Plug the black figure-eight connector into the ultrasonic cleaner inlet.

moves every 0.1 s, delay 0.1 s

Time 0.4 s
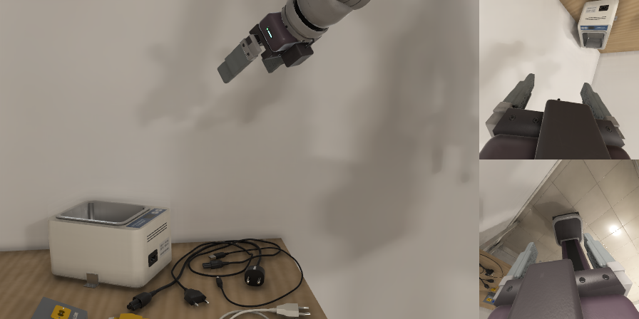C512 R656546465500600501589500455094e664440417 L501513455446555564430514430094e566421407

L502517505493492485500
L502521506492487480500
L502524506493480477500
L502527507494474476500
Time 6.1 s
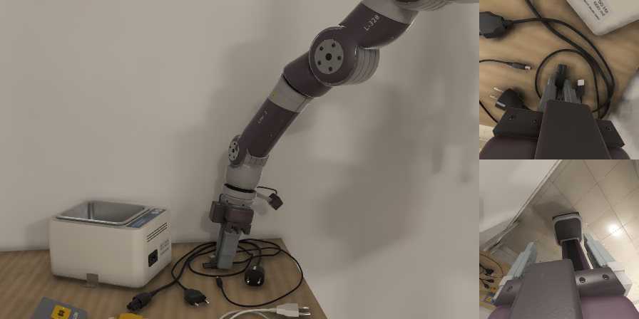C512 R656547465500600501589500455094e664439417 L490608478478597494474500597018e540504446

L495483489500507500500
L492482483500512499500
L488484478500515499500
L486488475500517499500
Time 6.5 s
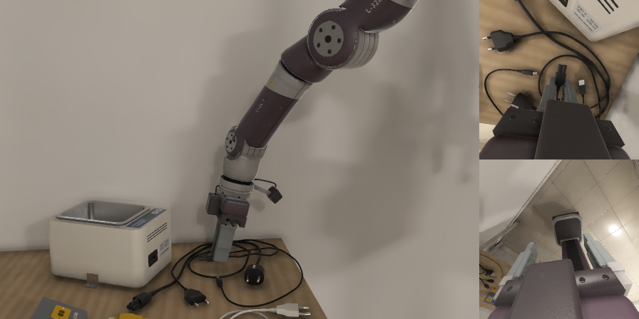C512 R656547465500600501589500455094e664439417 L487602473478597497487500599018e537496442

L485491474500517500500
L484493474500517500500
L484494475500517500500
L484496478499515501500
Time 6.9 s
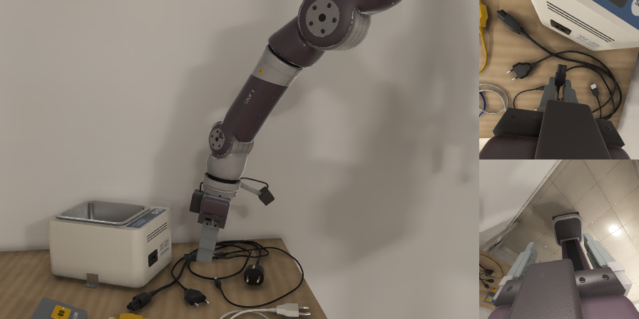C512 R656547465500600501589500455094e664439417 L480599462479598503513500599018e531491434

L486498483499512501500
L490499489500508500500
L493499495500505501500
L497499497500503501500
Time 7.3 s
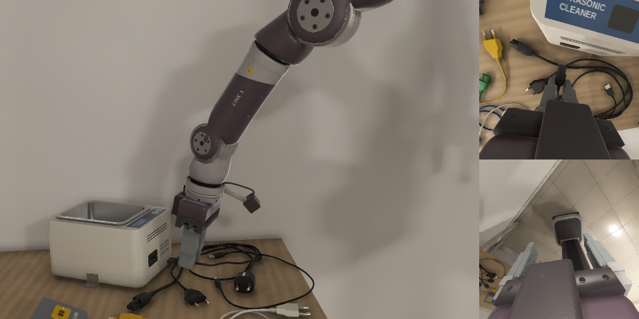C512 R656546465500600501589500455094e664439417 L474599456479598506529500596018e528491431

hold
hold
hold
hold
